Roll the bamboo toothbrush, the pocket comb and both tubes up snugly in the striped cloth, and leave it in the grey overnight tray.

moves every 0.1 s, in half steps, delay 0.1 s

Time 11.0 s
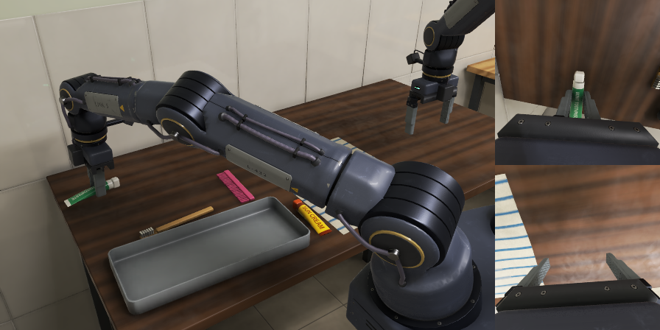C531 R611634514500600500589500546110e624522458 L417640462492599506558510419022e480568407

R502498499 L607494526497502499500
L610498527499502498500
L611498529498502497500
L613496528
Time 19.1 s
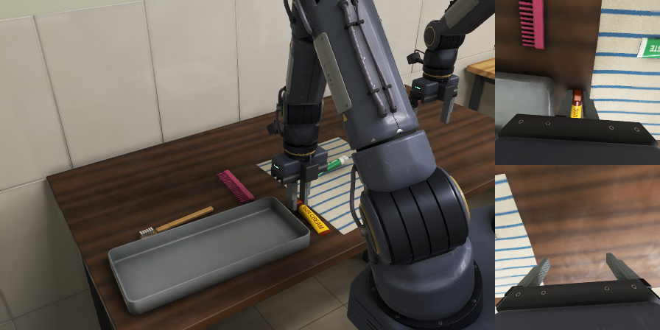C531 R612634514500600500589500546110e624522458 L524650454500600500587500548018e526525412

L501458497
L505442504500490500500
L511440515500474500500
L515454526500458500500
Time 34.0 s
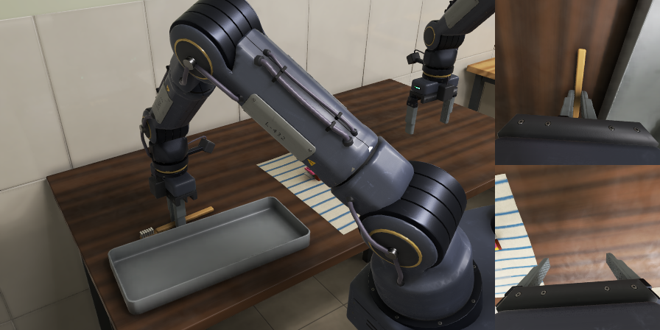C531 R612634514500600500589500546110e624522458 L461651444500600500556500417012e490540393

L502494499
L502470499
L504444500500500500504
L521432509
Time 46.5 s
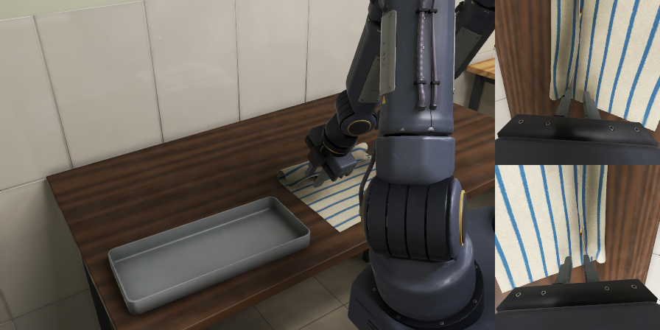C531 R576642493477589539454455577022e607520439 L534642468476589540546546424022e553520411

R514488476488500491500 L516488472486500492500e436494477
R521484465482500489500 L521488465482500489500e434496473
R530482448476500486500 L531486450475500484500
R542492432469500483500 L541492431468500481500
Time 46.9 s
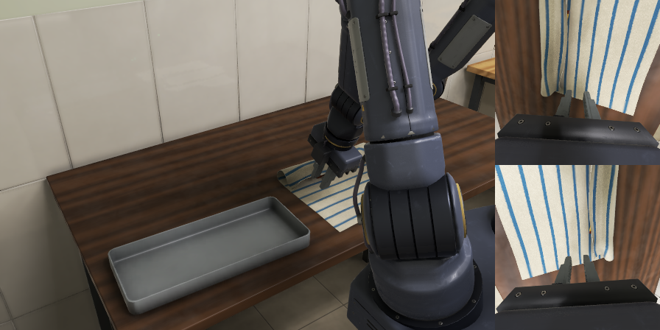C531 R579640487483594529452466581022e616516441 L537640462482594529549534420022e538518405

R549510417467500479500 L551508416466502480500
R550522418468500481500e510502513 L551522416469502483500
R542522432476500486500e499504510 L541524431476500486500
R530516451483500491500 L530518451484500488500
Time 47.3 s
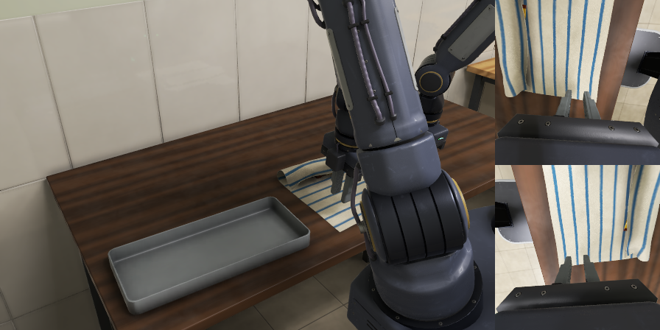C531 R589641471496600507449491586022e625515444 L547641447495600508551509415022e529519402

R514508476493500495500 L515508478
hold
hold
hold
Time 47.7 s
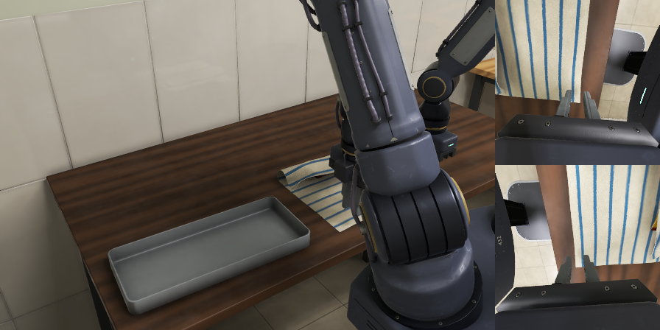C531 R592643465500600500449500586022e624516445 L551643440500600500552500414022e528520403

R500518500 L501518497498500501500
R498536501 L501538497
R498540501 L500540500
R500530500 L502528499
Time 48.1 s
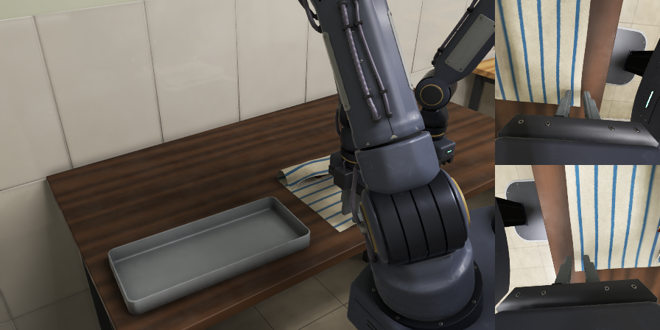C531 R592648466500600500449500586022e620518447 L551648440500600499552500414022e529521407

R502520496 L501518497
R501512497 L501512497
hold
hold
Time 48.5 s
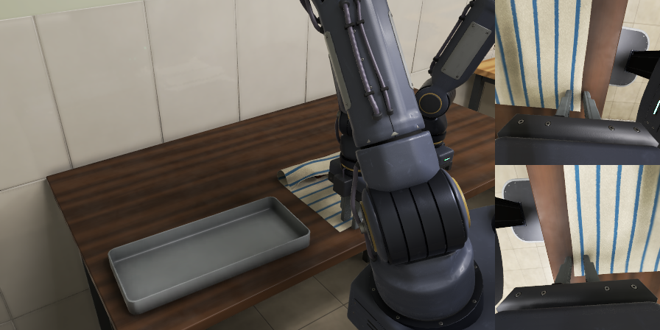C531 R592651465500600500449500586022e616520450 L551651440500600500552500414022e530523411

hold
R502506499500500500478 L501506497500500500478
R502504499 L501504497
R500502500
L501502497497500499500
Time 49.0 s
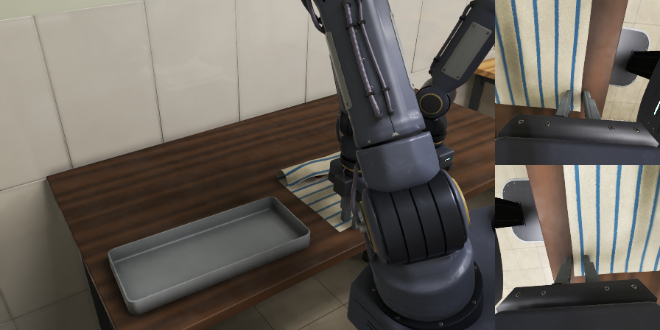C531 R592651465500600501449499586022e616520450 L551651440499600501552501414016e531523411

L501502497
R504502495
hold
hold
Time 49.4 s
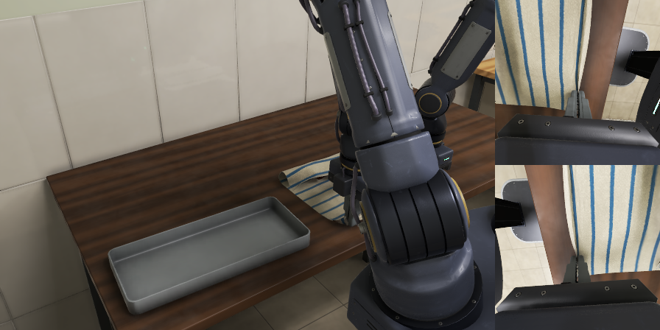C531 R592651466499600501449499586002e616520450 L551651441500600500552500414002e530523411

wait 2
R498470504 L495472503
R494436513496498498500 L491438512
R486414524 L484416525
R478410538 L478410538
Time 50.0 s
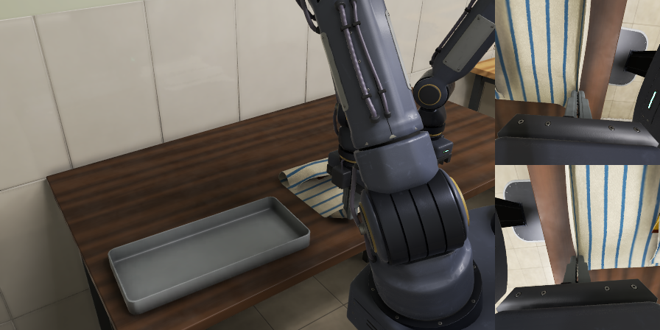C531 R591645467500600500448500586002e622517447 L550645442500600500552500414002e527521406

R470414549498500497500 L469414547496500498500
R466420557495500496500 L465420555495500496500
R462428563494500497500 L462428563494500497500
R460436567494500497500 L460436567494500497500
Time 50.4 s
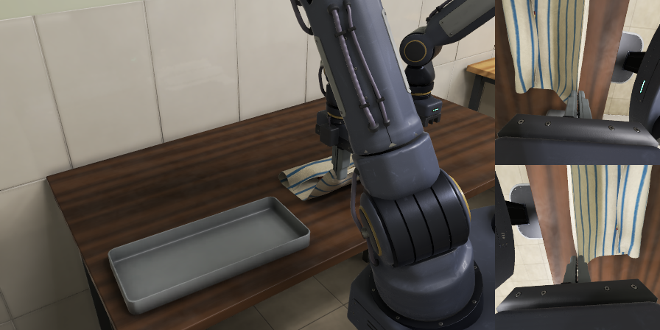C531 R585627477502600497448503585002e631515445 L544627452502600498552497414002e523519396

R457452573493500495500e454520529 L455452574494500497500
R451468579493500495500 L450468582494500497500
R449488584494500497500 L449488584493500495500
R449502584495500496500 L449502584494500497500
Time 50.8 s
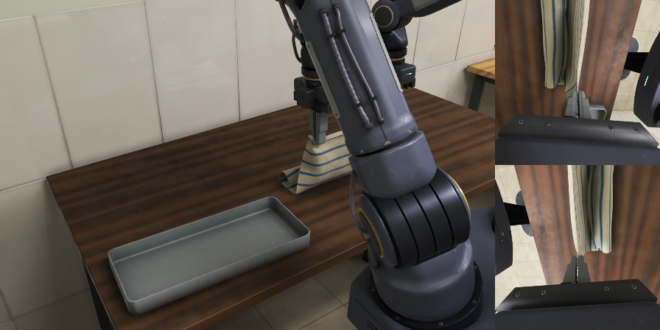C531 R576616493505600492448510585002e623519451 L534616468504600493551491415002e520523403

R451518583495500496500 L448520583495500499500
R452534581496500498500 L452534578496500498500
R457550573495502499500 L456550571496500498500
R462562563496502498500 L462562563496500498500
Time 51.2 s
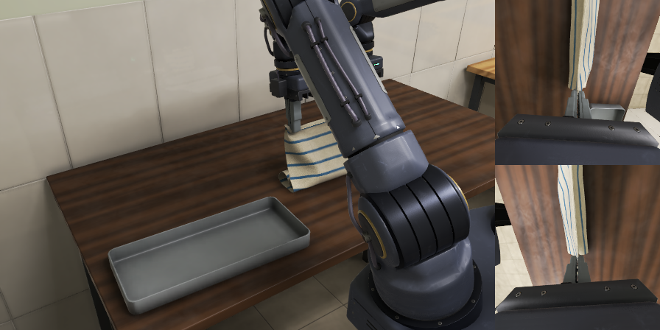C531 R565620511508599487449515584002e609532465 L523620486507599487551485415002e517535420

R470572549497500499500 L470572549
R478576533 L478574533499500498500
R489574520500500500500 L489572520500500500500
R494566510 L496566509
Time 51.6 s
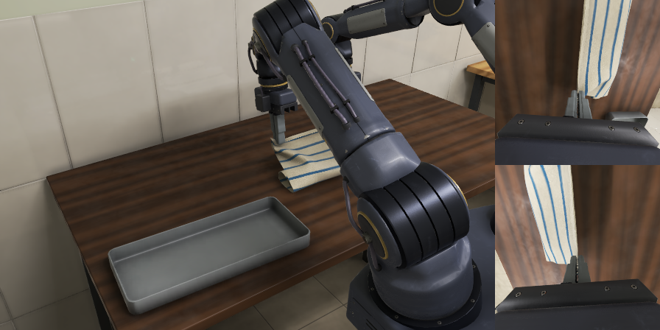C531 R558635522509598484449518584002e600549475 L517635497509598485550482415002e516550432

R500556500 L500558500
R502544496 L501546495
R504524495 L503524494
R502508496
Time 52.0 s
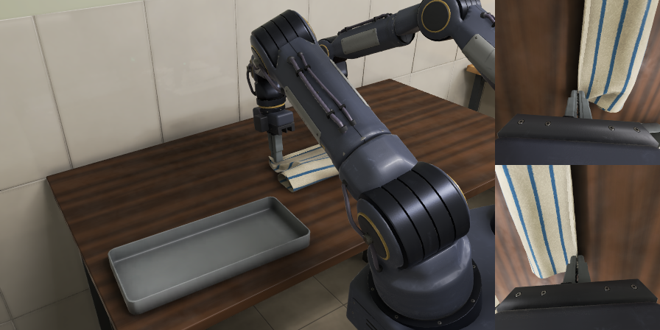C531 R557647524509598484449518584002e597556478 L516648498509598485551482416002e515557436

hold
L500498500
hold
hold
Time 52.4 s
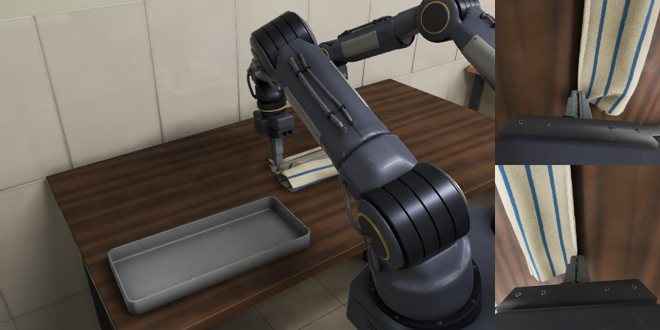C531 R557648523509598484449518584002e597556478 L516649498509598485551483416002e515557436

R502496499500500500540 L501496497500500500540
R502494499500500500540 L501494497500500500540
R501494497500500500540 L501494497500500500540
R501494497500500500540 L502494499500500500540
R501494497500500500535 L502494499500500500540
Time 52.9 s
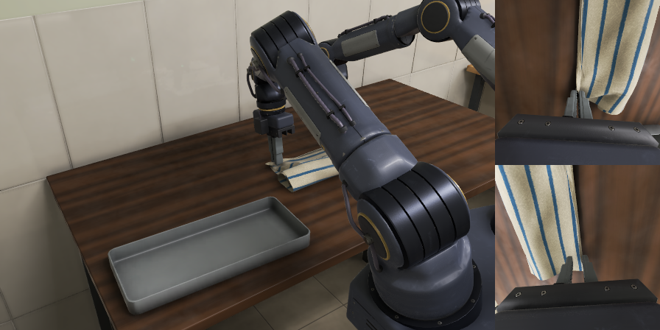C531 R558648524509598484449518584025e597556478 L516648498509598485551482416010e515557436

R502494499 L502494499500500500540
R502494499 L501494497500500500540
R502490499503500501500 L502490499501500502540
R505474509507500505500e503480489 L499478503505500504538
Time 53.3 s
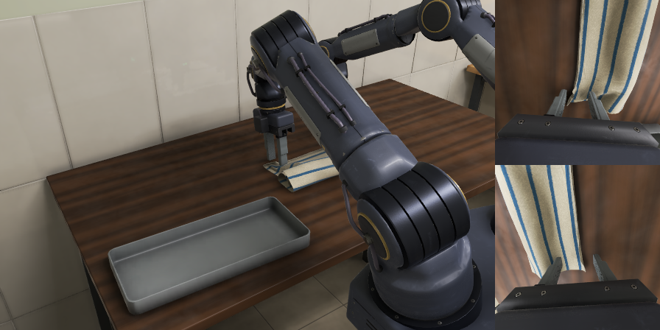C531 R558647524509598484449518584060e598555478 L516647498509598485551482416045e515556436

R514456517514500508500e516460484 L500464507510500506500
R539446517514500508500 L516460504513500506500
R567448508510500506500 L540464498511502507500
R584452502506500503500 L560476489507502505500
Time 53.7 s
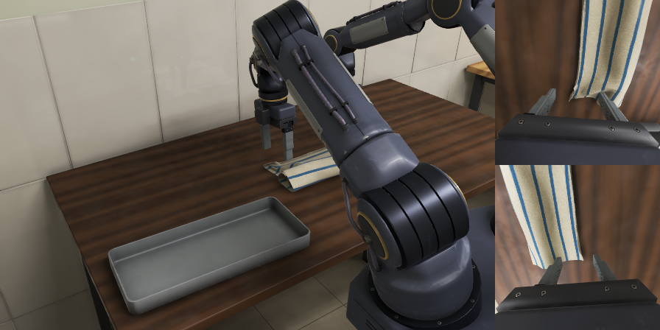C531 R561639526505600492449509585060e602546475 L517641500506599491551489415083e516551433

R588454500506500503500 L573486483506500503500
R589456498 L576494480506500503500
R589458498504500502500 L576494480
R590458499504500502500 L573494479504500502500
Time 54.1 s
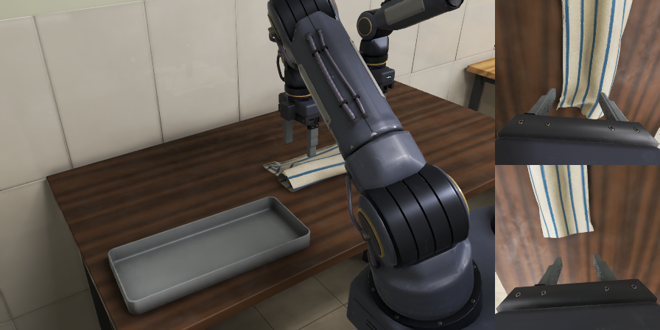C531 R580629527502600497449504586060e616533470 L531638497502600496551496414083e522542430

R585458500504500502500 L570496481504500502500
R570466497503500501500 L556496484504500502500
R549476497503500501500 L540496489503500501500
R526486497 L518498492
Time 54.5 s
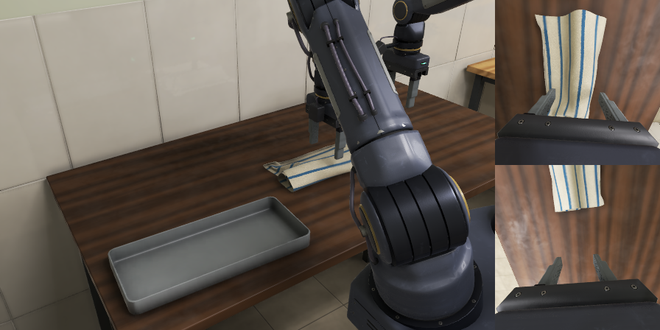C531 R597621527500600499449501586060e629526465 L546637493500600499551499414083e529537428

L507498496
hold
hold
hold
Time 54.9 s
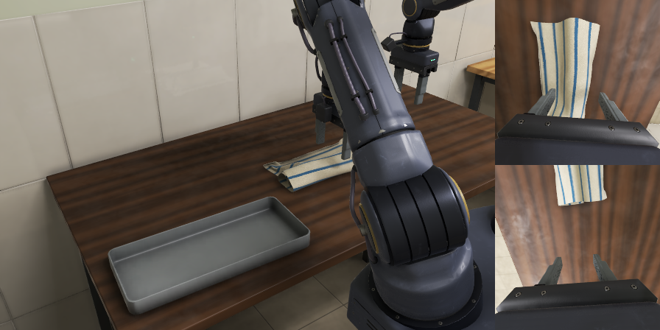C531 R601620527500600500449500586060e632524464 L548637492500600500551500414083e530537428

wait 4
L499524498
L496548498503498501500
L496552498
L499542498
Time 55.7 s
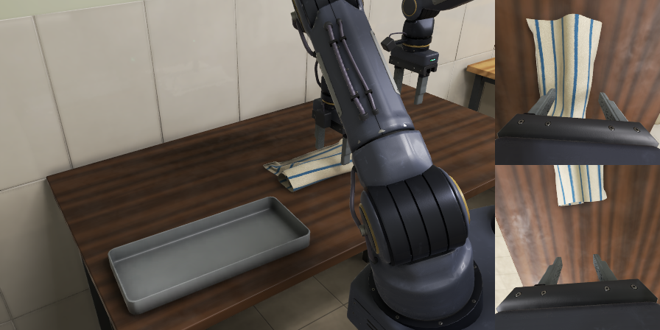C531 R601620527500600500449500586060e632524464 L548642492500600500551500414083e530539430

L501524497
hold
hold
hold
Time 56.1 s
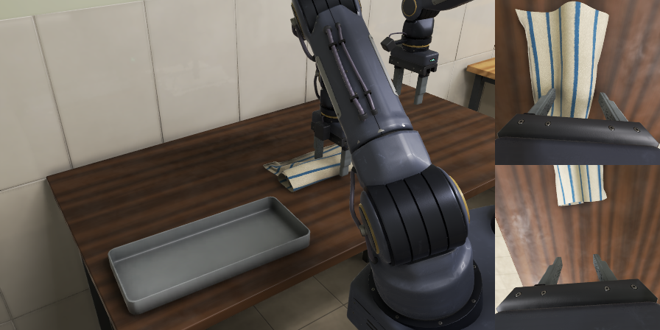C531 R601620527500600500449500586060e632524464 L548648492500600501552501414083e530541432

hold
L499498498500500500460
L499498498500500500460
L499498498500500500460
L501498497500500500460
L501498497500500500460
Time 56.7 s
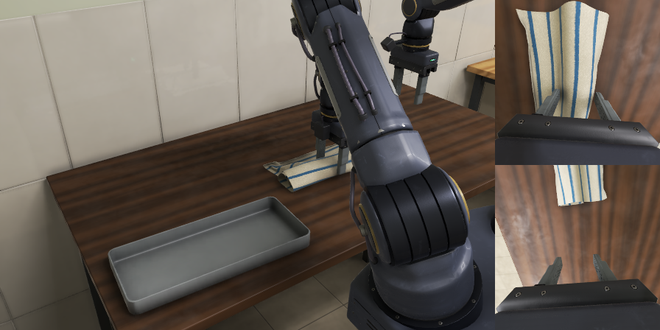C531 R601620527500600500449500586060e632524464 L548648492500600500552501414060e530541432

L501498497500500500490
L501500497500500500490
L499502498500500500490
L499502498500500500490
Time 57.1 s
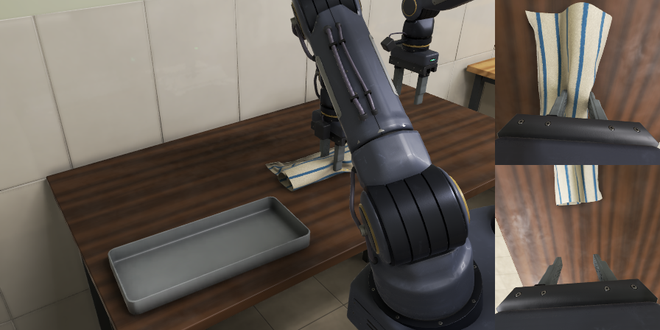C531 R601620527500600500449500586060e632524464 L548647492500600501552501414038e530541432

L499500498500500500490
L501500497500500500490
L501500497500500500490
L501500497500500500490
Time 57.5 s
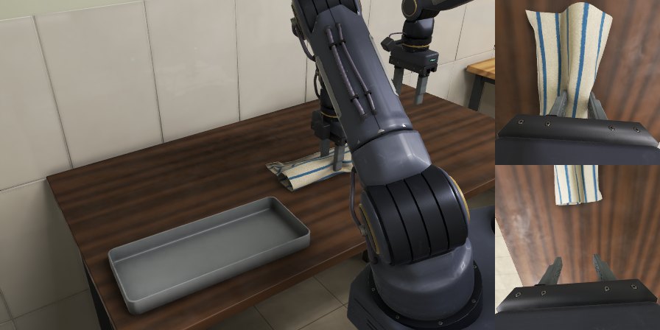C531 R601620527500600500449500586060e632524464 L548647492500600500552501414037e530541432

hold
hold
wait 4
L501482497
L501460497
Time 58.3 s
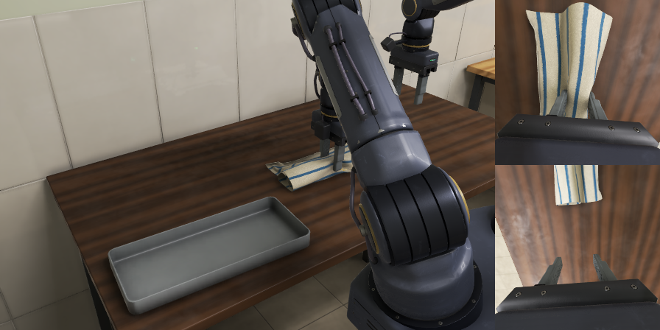C531 R601620527500600500449500586060e632524464 L548647492500600500552501415037e530541432

L500438500
L499420498
L497408495
L492406486
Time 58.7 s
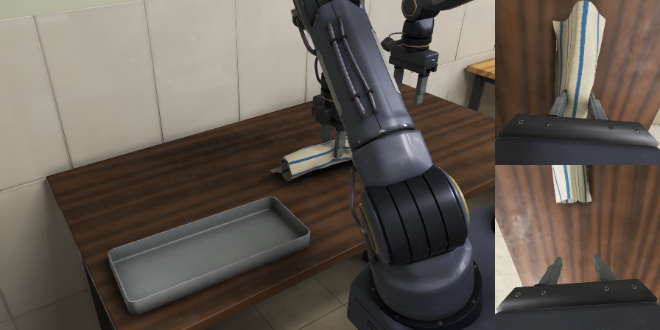C531 R601620527500600500449500586060e632524464 L548636492500600501552501415037e530536427

L476424463500502500500
L462446437
R498498497 L449474419
L444490410
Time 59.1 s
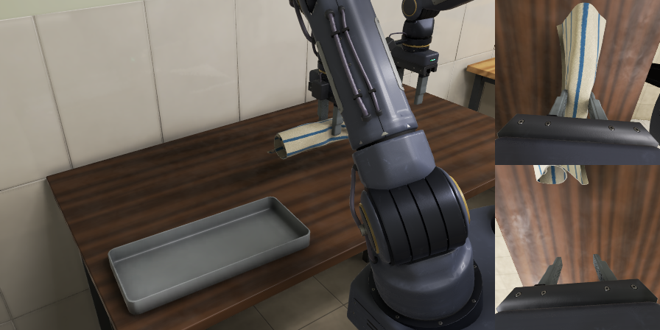C531 R601620527500600500449500586060e632524464 L543620485500600501551501414037e527527416

L443500408497502499500
L443502408
L441502409
L444500410
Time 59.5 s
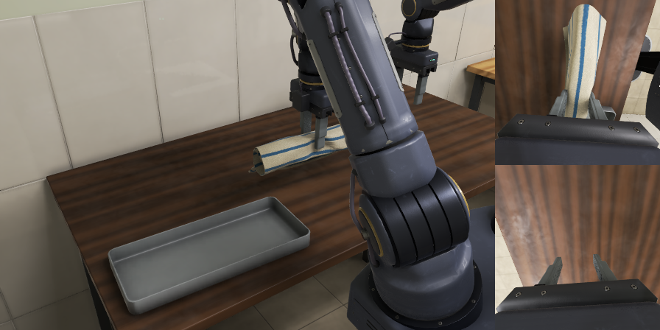C531 R600620526500600500449500586060e632524464 L531619466500600500550500414037e520521399

L443500408500502500500
L443500408
L442502411
L444502410
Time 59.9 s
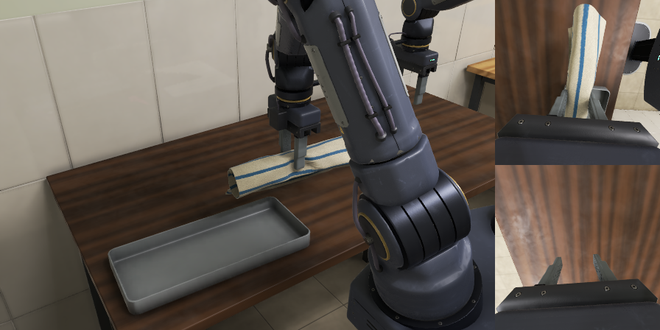C531 R600620526500600500449500586060e632524464 L518620447500600501550500413037e518517382

L443500408498502501500
L443500408
L445500412
L445500412
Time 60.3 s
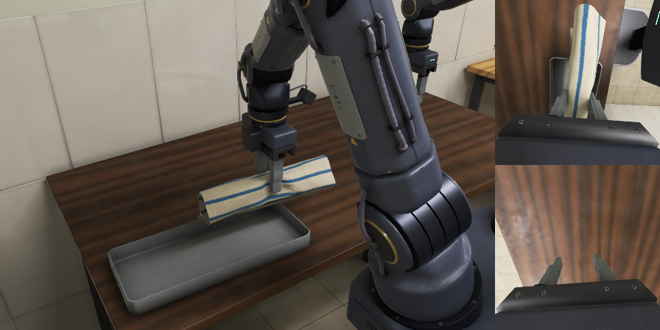C531 R600620526500600500449500586060e632525464 L506620428500600500549500413037e521515366

L444502410500502500500
L445502412
L456500426
L469498446
